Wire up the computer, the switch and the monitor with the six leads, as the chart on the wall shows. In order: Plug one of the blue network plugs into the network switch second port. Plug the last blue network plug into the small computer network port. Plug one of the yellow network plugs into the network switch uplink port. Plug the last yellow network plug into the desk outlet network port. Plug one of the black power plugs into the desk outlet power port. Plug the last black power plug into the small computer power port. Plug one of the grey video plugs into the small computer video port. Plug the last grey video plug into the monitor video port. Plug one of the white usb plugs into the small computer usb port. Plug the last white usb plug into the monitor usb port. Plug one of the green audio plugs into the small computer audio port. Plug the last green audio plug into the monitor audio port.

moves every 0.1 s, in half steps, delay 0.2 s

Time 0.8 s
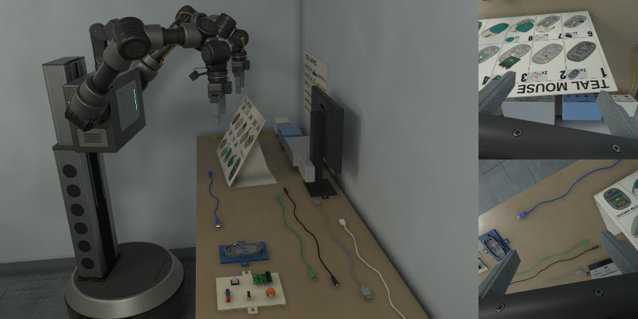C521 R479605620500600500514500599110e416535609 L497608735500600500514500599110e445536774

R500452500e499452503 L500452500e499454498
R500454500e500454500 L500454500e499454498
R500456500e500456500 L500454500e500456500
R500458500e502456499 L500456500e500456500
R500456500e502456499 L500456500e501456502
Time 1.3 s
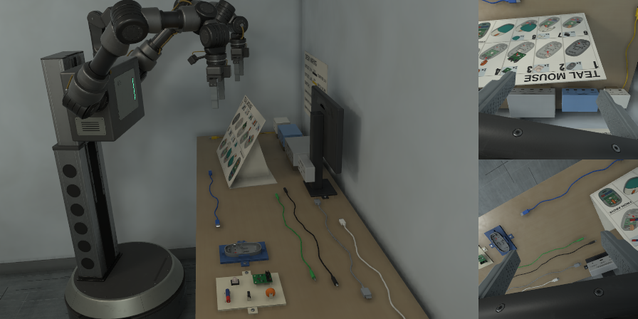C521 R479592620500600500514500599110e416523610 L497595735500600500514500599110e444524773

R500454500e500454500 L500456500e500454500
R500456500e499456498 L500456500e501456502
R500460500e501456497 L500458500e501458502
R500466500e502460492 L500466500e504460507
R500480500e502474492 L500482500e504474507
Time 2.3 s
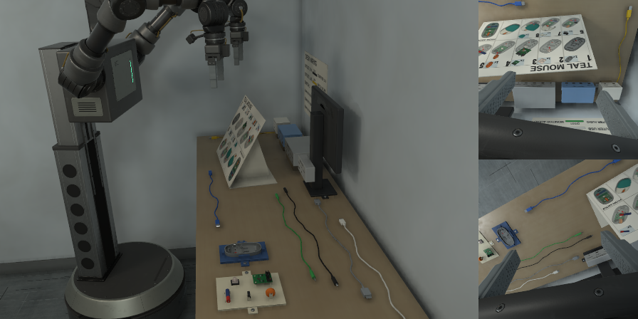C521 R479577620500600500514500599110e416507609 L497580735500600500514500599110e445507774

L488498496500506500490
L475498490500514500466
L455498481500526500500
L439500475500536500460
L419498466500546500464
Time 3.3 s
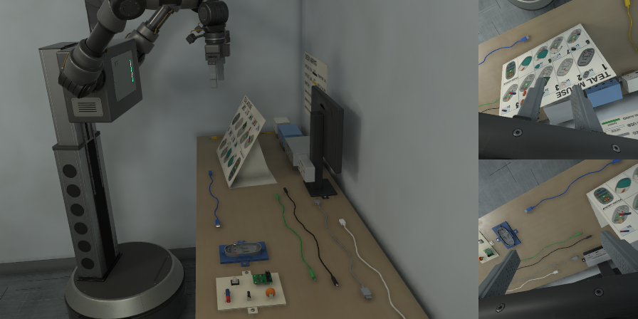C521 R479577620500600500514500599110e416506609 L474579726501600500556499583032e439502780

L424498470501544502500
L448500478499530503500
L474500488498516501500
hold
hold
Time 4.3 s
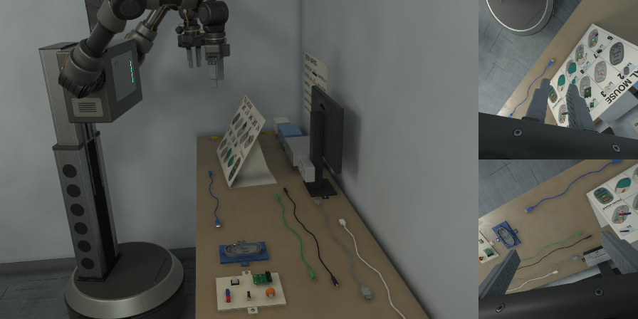C521 R479577620500600500514500599110e416507609 L452579717500600500586500550024e434498780

B500500473
R498500497 B500500465
R497500495 L498500497 B500500457
L498500497 B500500449
B500500443
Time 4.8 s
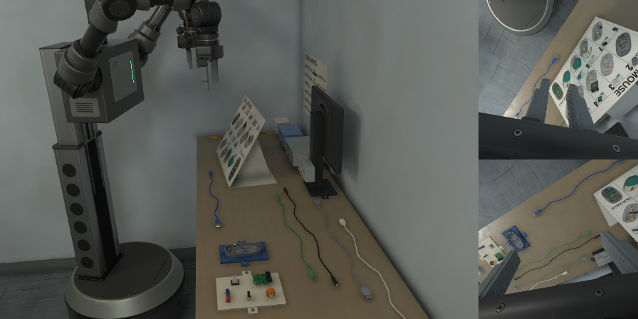C521 R472577611500600500521500598110e408507604 L452579710500600499590500544024e439498773

R497500499 B500500437
L499498498 B500500431
B500500425
B500500422
B500500419
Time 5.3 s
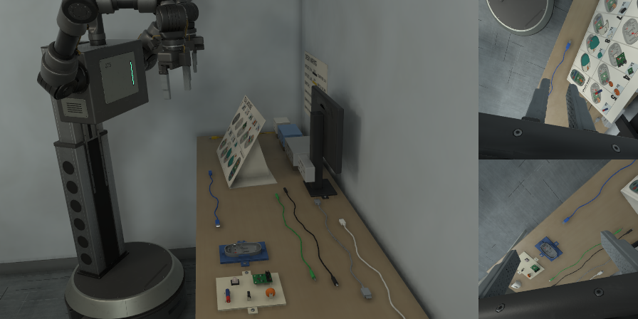C521 R450577589500600500540500592110e383507593 L450579690500600499597500526024e451498752

B500500418
R498498501 B500500417
B500500418
B500500417
B500500421
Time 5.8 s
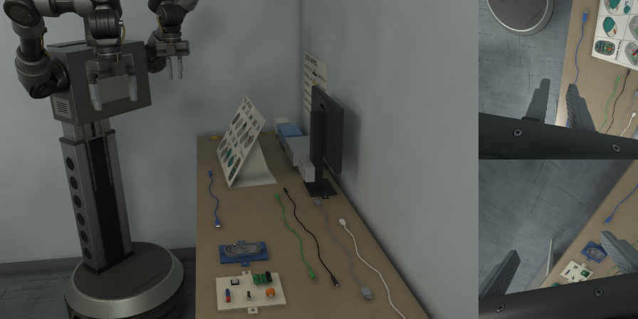C521 R405577563500600500567500574110e347507589 L438579658500600500600500493024e458498720

B500500423
B500500427
B500500433
L501500502 B500500438
B500500445
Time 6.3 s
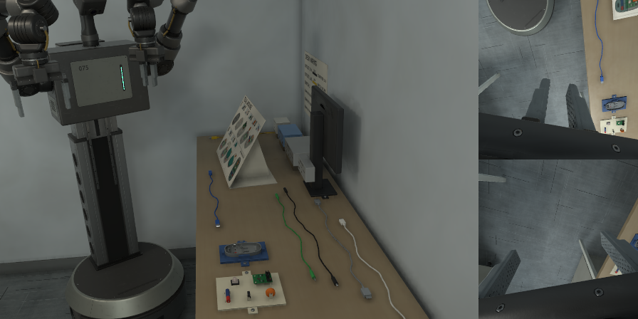C521 R364577553500600500584500554110e312506595 L421579637500600500594500467024e456498688

R503500501 B500500452
B500500460
B500500469
L504500502 B500500477
R503498501 B500500486
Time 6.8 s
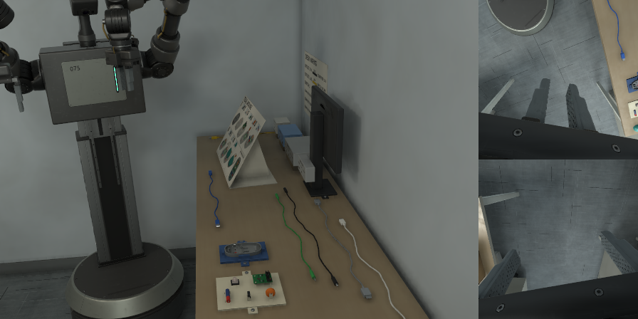C521 R331577553500600500594500535110e290507604 L404579623500600500586500448024e450498667

R506498501 B501500494
R504500500 L503500501 B507500499
B517500501
B528500501
B539500501
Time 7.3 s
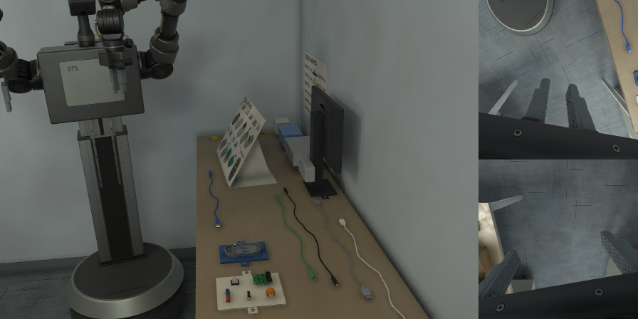C521 R322576554500600500596500529110e286507606 L399579620500600499582500443024e448498661

B549500501
B557500501
B561500501
B566500501
B567500501
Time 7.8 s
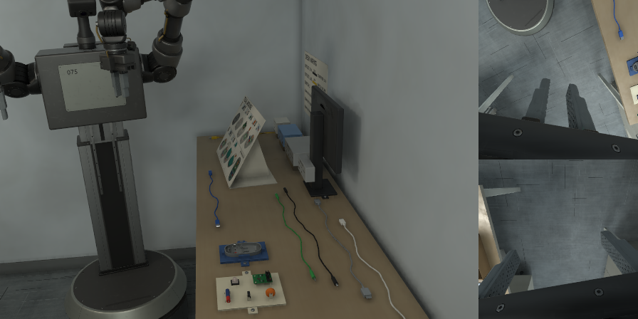C521 R328577536500600500596500529110e292507585 L405579602500600499582500443024e455498641

B567500501
R500500500 B564500501
B558500501
B551500501
B542500501
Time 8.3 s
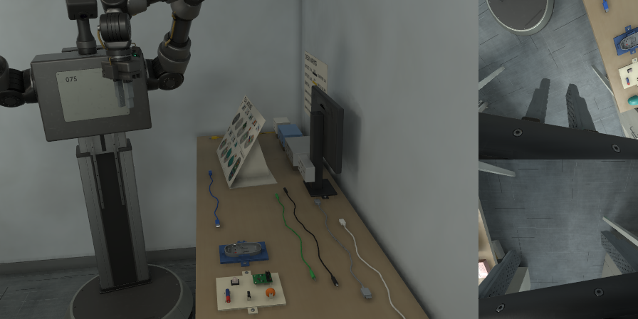C521 R339577502500600500595500530110e303507551 L415579568500600500582500443024e465498607

B532500500
B521500500
B511500500
B503500502
B499500507
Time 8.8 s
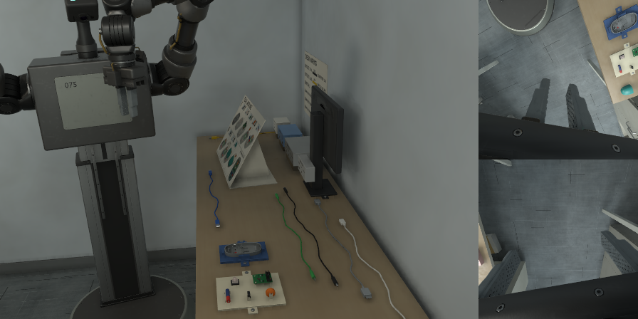C521 R347577478500600500595500530110e309507531 L423580545500600500583500444024e471498588

B499500515
B500500522
R505502497 B500500529
R505502497 B500500535
B500500541
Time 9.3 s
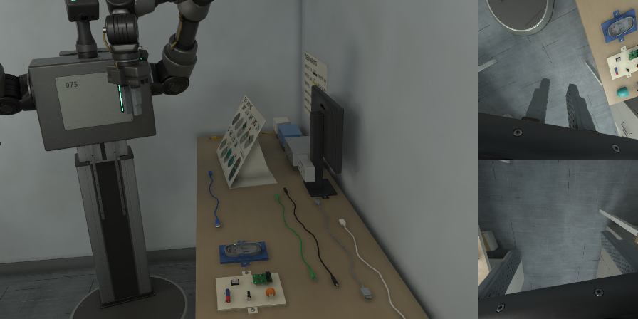C521 R352576478500600500594500534110e313507528 L426579547500600499585500447024e473498591

L500498504 B500500547
R502498503 L502498503500498500500 B500500552
B500500557
B500500563
B500500568
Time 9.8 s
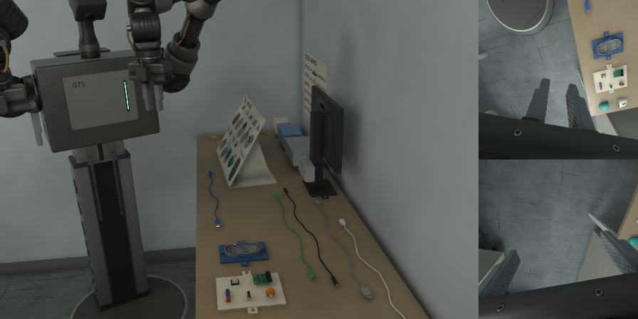C521 R378577477500600500588500548110e331507520 L439579556500600500592500461024e479498608

B500500571
L500500504 B500500574
B500500578
B500500580
B500500582
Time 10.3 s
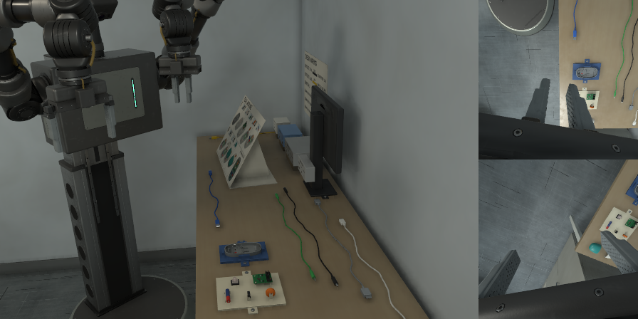C521 R418577483500600500573500569110e362507513 L457579576500600500599500487024e483498636

R501498502 B500500584
B500500587
B500500585
B500500587
B500500585
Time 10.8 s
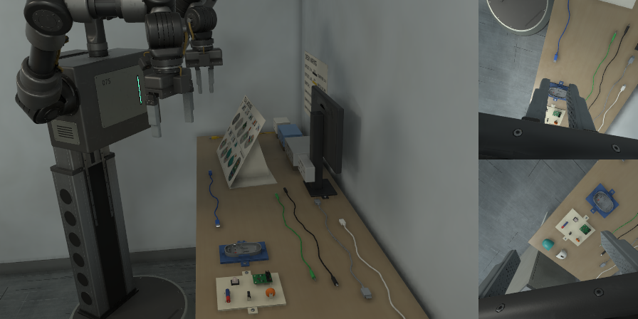C521 R462577504500600500548500588110e400507516 L471579605500600500598500517024e477498669

B500500586
B500500583
B500500581
B500500578
B500500575
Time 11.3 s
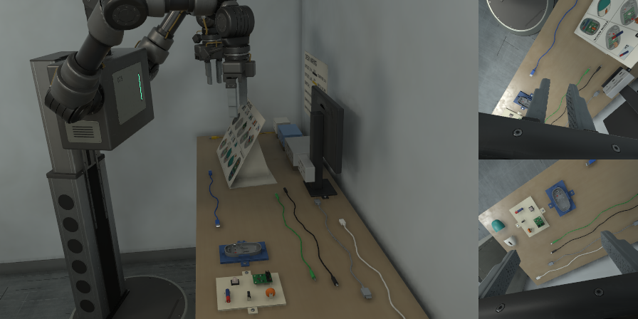C521 R499577539500600500518500598110e435507531 L476579637500600500588500547024e461498700

R499500498 B500500571
B500500567
L499500498 B500500562
R499500498 B500500558
B500500553
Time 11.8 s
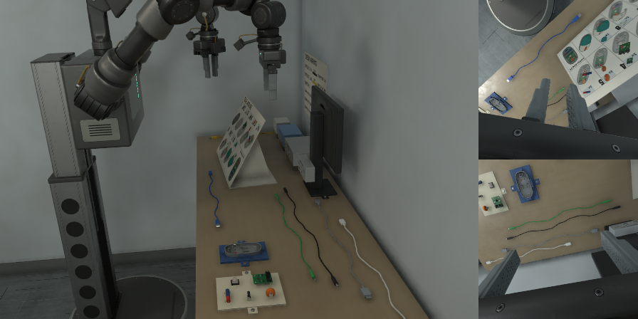C521 R518577573500600500493500600110e461507552 L472579663500600500574500568024e439498722

B500500548
B500500541
R499500498 B500500534
L501498497 B500500528
R500500496 B500500522
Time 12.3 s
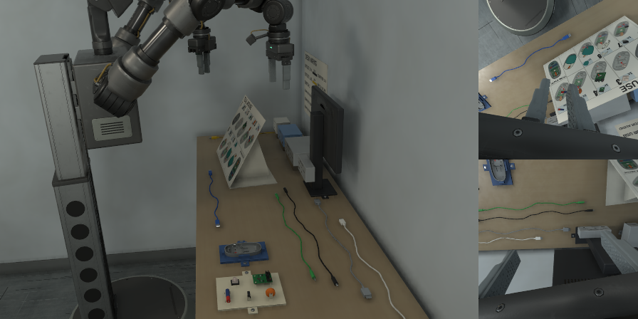C521 R528577604500600500473500596110e475507570 L464579682500600500558500581024e422498733

B500500515
L501500497 B500500508
R501500497
L501500497500502500500
hold
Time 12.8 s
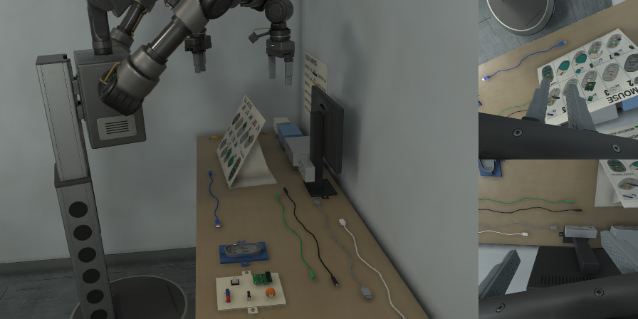C521 R530577617500600500465500594110e480507577 L459579690500600500551500586024e414498736

hold
R498498501
hold
hold
hold
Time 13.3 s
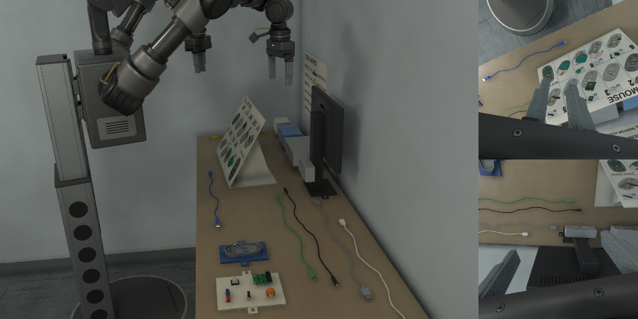C521 R530577617500600500465500594110e480507577 L460579689500600500552500585024e415498736

L500520500500506500500
L501546502500514500500
L505580504500526500500
L509604506500532500500
L509624506500538500500e560556509
L508628505500540500500
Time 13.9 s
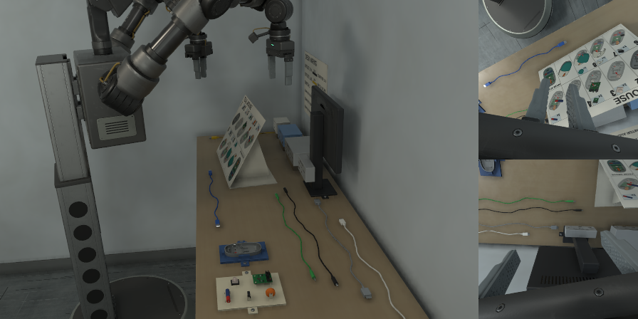C521 R529576617500600500465500594110e480507577 L460587689500600500559500580024e419502737

L505630504500542500500
L504630502500542500500
L502630503500540500500e563580496
L501632502500540500500e562584489
L500630500499540498500e557590490
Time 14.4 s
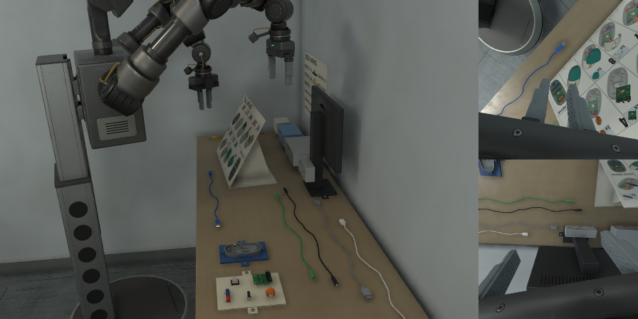C521 R530577617500600500465500594110e480507577 L462619691499600500583501556024e435519739

L500628500501540497500e553596490
L498622501501536497500e546594490
L498610501500534500500
L500582500499526498500e523576499
L500556500499518498500e512568511
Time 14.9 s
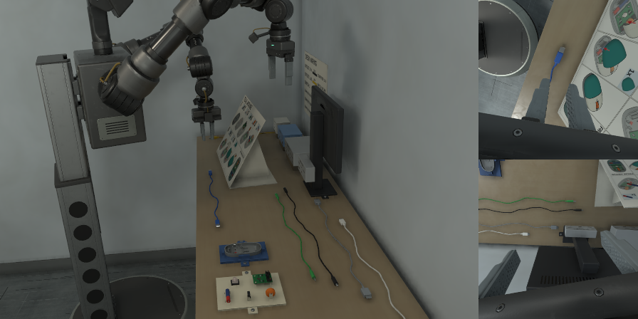C521 R530577617500600500465500594110e480507577 L462652691499600500597500524024e449542736

L500528500e504542514
Le502518503
L500500500502500499500
hold
L500500500
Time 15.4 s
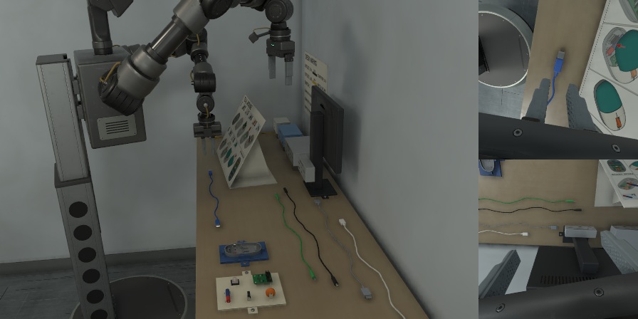C521 R530576617500600500465500594110e480506577 L462664691500600499599500511024e453555737

L500508500
L498522501
L498538501
L498550501
L499554498e504562510
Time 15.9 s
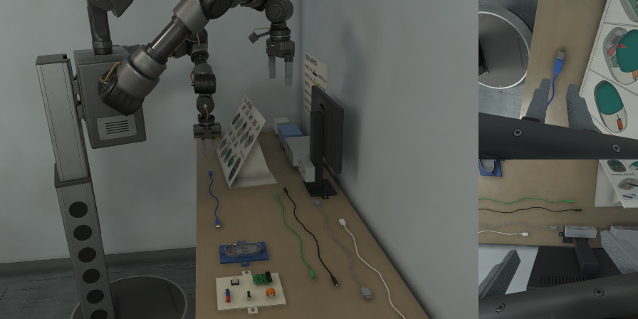C521 R530577617500600500465500594110e480507577 L462666691500600500599500511024e453557737

L500552500e500566514
L498546501
L498538501
L500524500
L500512500
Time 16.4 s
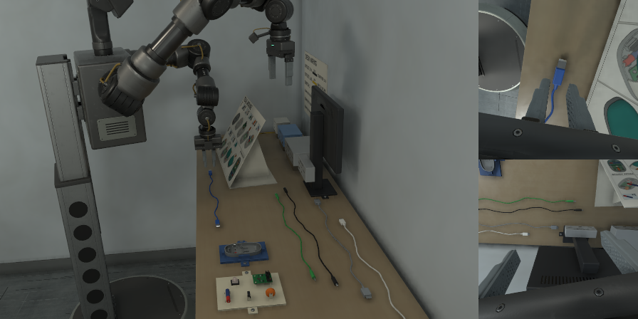C521 R530577617500600500465500594110e480507577 L462678691500600500599500511024e454571738

hold
hold
hold
L500502500
L500506500
L499510498
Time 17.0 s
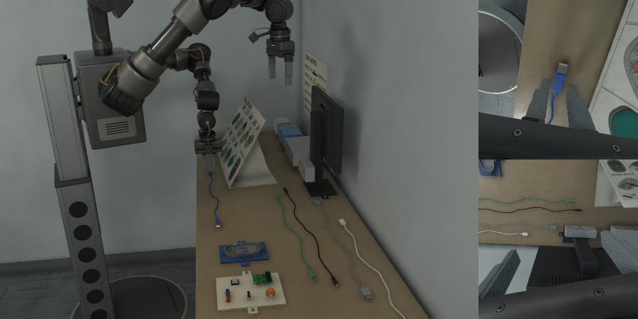C521 R530577617500600500465500594110e479507577 L462682691500600500599500511024e454573738

L499510498e498518504
L500510500e495522508
L501508502e495520510
L500510500e495520508
L500510500e498514504
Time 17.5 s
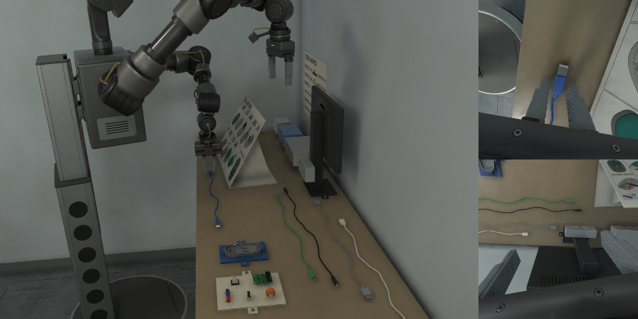C521 R530577617500600500465500594110e480507577 L462684691500600500599500511024e454577738

L500508500
L500510500
L500510500
L498510501
L498508501
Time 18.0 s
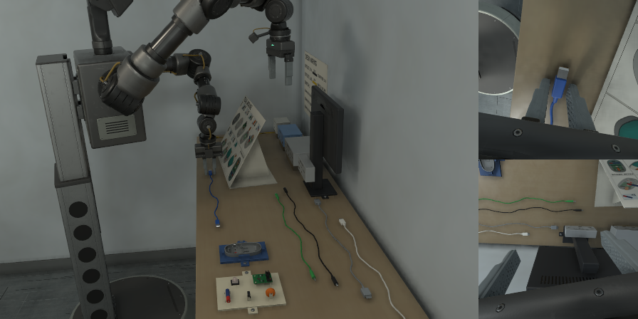C521 R530577617500600500465500594110e480507577 L462687691500600500599500511024e453580739

L500500500
hold
hold
hold
hold
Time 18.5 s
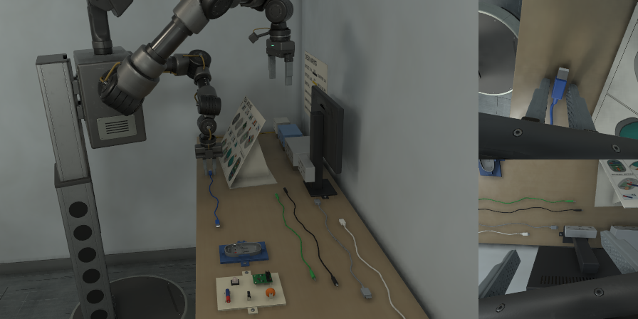C521 R530577617500600500465500594110e480507577 L462687691500600500599500511024e453580739

hold
L498500501500500500476
hold
hold
L500500500
hold
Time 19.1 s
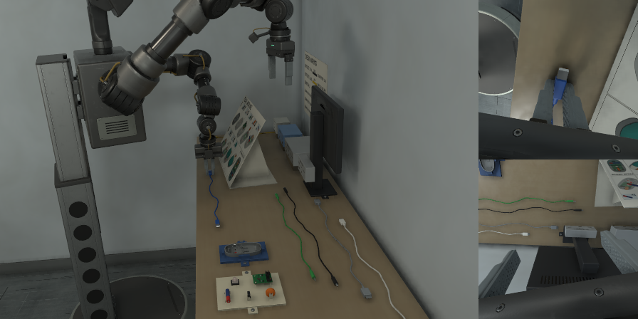C521 R530577617500600500465500594110e480506577 L461687691500600500599500511013e453580739

hold
L501484502
L500466504
L498442508
L494424509500502500500
L496406512
L497394514e484408520
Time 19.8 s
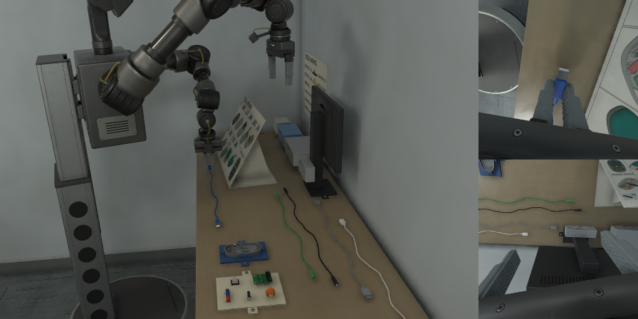C521 R530577617500600500465500594110e480507577 L461679692500600500599500511013e453576741

L496386517499502503500e476398522
L496386519499504503500
L494384525501504502500
L495386529500504500500
L495386534500504500500
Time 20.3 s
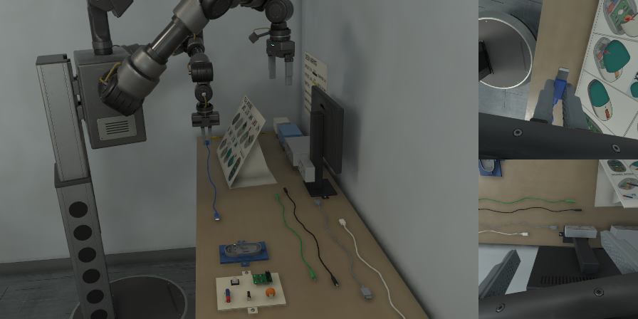C521 R530577617500600500465500594110e480507577 L461655695500600500600500509013e448554746

L495390536501504502500e443414529
L495392541501506502500e437418528
L496392545500506500500e430424528
L496396550500506500500
L496396554500506500500
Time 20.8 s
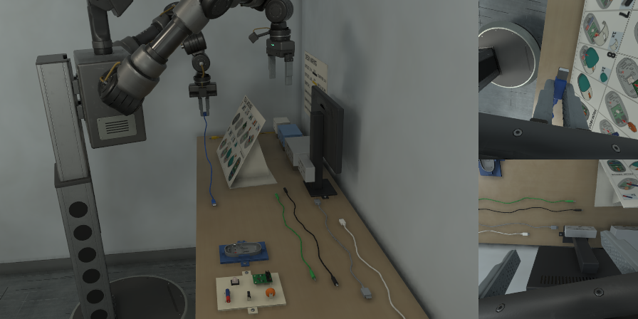C521 R530577617500600500465500594110e480506577 L459624705500600500600500504013e434532754

L496396557501508502500e427442520
L496400557501510502500e423432506
L497404563501512502500e423436501
L497408570500516500500e422440497
L496418580500522500500e427450494
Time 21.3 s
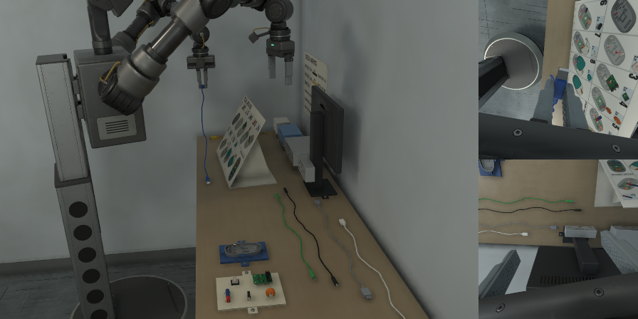C521 R530576617500600500465500594110e480506577 L459601718500600500600500498013e416516760

L497426592500528500500e436460496
L495440600500534500500e451474500
L498450605502540499500e462482500
L498464610503544501500e474488500
L498472613503546501500e485492498
